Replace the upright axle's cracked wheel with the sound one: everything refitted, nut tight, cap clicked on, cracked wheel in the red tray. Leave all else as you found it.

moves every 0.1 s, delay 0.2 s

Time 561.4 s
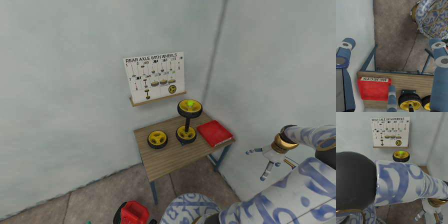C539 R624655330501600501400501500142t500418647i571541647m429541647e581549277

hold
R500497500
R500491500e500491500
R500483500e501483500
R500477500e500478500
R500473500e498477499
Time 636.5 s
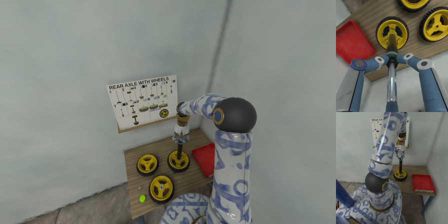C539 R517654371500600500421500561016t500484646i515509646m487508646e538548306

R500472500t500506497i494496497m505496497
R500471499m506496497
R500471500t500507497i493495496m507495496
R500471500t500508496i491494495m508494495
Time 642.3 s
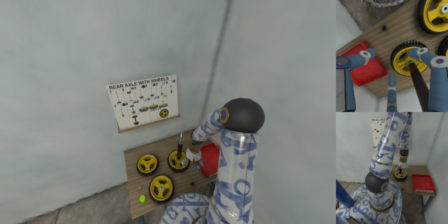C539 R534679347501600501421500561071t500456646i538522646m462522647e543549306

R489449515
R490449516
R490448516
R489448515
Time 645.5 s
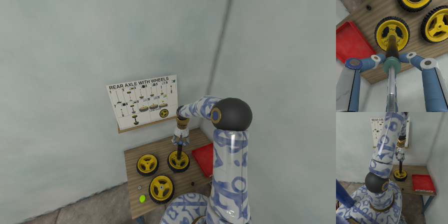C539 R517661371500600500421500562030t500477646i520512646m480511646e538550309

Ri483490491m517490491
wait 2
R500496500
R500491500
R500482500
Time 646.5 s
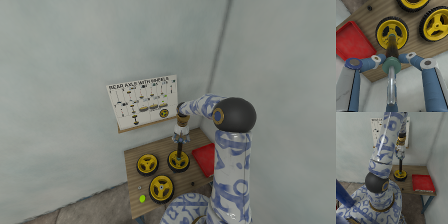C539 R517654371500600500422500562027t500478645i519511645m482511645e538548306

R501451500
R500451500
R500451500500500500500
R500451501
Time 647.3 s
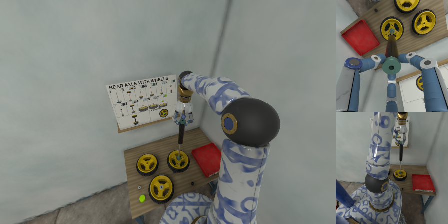C539 R517612371500600501421500562027t500478645i519511645m482511645e537540292

R500458500
R501468500
R501479500
R500489500
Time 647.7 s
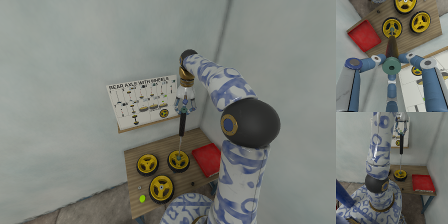C539 R517593371500600501421500562027t500478645i519511645m482511645e536540292

hold
hold
hold
R508501496
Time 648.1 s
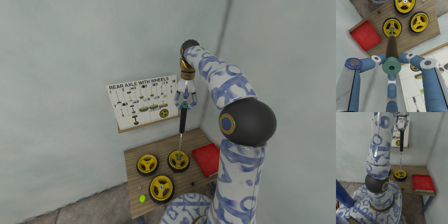C539 R517587371500600500421500562027t500478645i519511645m482511645e536541293

R516503490
R525506484
R529512481
R526522483
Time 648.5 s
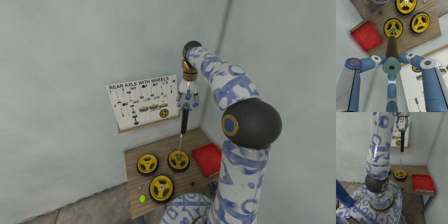C539 R521588369500600500421500562027t500478645i519511645m482511645e536540290

R520532487
R515539490499500500500
R513541492
R512542492i483489491m517491492
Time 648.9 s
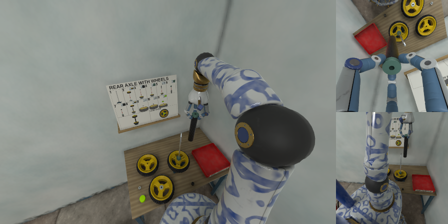C539 R531598362500600501421500562027t500478645i519511645m482511645e538536281

R512543492
R512543492
R512542492
R511542492
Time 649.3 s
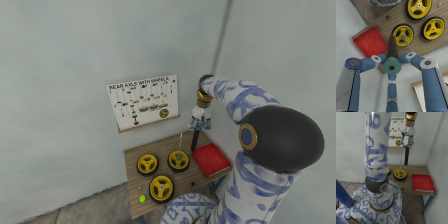C539 R537617359500600500421500562027t500478645i519511645m482511645e539536280

R511543492
R512543492
R512543491e511506514
R512542491
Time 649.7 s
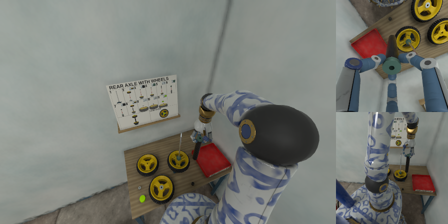C539 R542636355500600500421500562027t500478645i520511645m482511645e541537283

R512542492
R512542492
R511543492
R510542493
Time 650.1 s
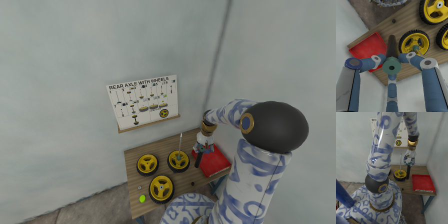C539 R547653352500600500422500562027t500478645i520511645m482511645e546540290

R509542494i482491491m516490491
R506539496
R503535497
R502525498
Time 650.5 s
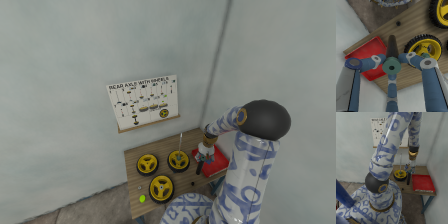C539 R551672349500600499422500562027t500478645i520511645m482511645e551547301

R501516499
R500511500
R500509500
R500505500499500500500
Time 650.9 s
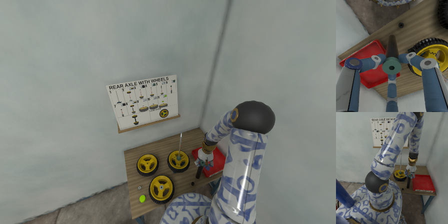C539 R553687348500600500422500562027t500478645i519511645m482511645e552553309

hold
hold
Rt500510496i486492494m512493494
R500500500t500503499i495497498m504498498
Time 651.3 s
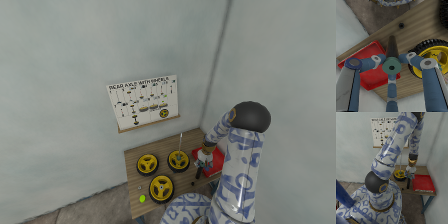C539 R553689348500600499422501562027t500478645i519511645m482510645e553555312

Rt500499500i501500500m499500500
Rt500499500i501501500m499500500
Rt500498500i501501500m499501500
Rt500498500i501501500m498501500
Rt500494500i505503500m494504500
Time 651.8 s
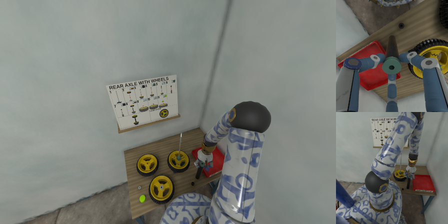C539 R553689348500600499422501562031t500476646i521512646m480511645e552554311

R500499500t500488501i511506501m488507501
R500496500t500483501i515509501m484509501
R500491500t500481501i517510501m483510501
R500484500t500484500i515508500m485509500
R500478500500499500500
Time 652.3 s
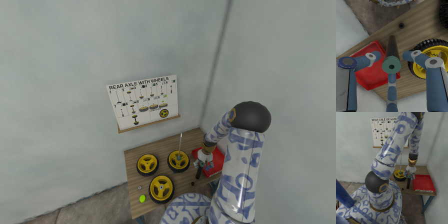C539 R553689348500600499422501562048t500467646i528516646m473516646e552554311

R499475499499495499500t500495500i505503500m494503500
R495475499499492497500
R485480498498489497500
R473486495498488497500
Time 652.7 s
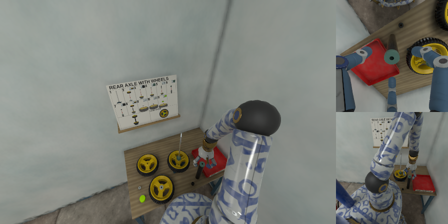C539 R553680348501600499420502559086t500449646i544525647m456526646e551549305

R463488493498485496500
R455489493497483495500
R451496496497481494500
R451506500498481494500
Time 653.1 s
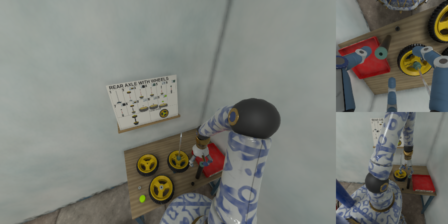C539 R542673346507600497410507543087t500448647i545526647m455526647e543545300

R454516506499481494500
R457524511499481494500
R462530515500481494500
R467534518501481494500
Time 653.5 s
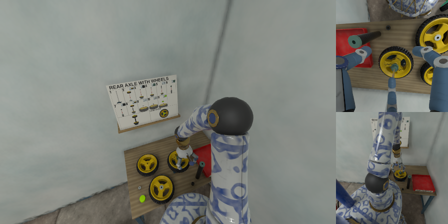C539 R522674346517599497403517516087t500448647i545526647m455526647e531547305

R472536521501481495500
R476537523501481495500
R480535523502483495500
R482531520503485496500
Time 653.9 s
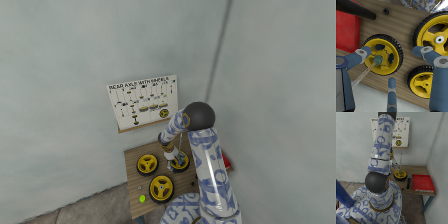C539 R507689354526596503404526488088t500448647i545526647m455526647e518560317

R487523515503488497500
R492515510502492498500
R497508505501496499500
R499503502
